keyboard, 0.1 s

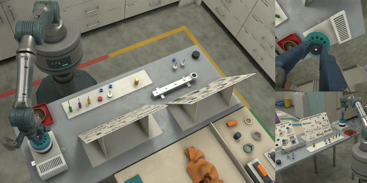R -351 1267 452, 0 100 0, -25 0 -97, 30. Base. Camera 1444, 8 86 50, 100 -9 0

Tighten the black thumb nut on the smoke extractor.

> a2 w1 e9 x29
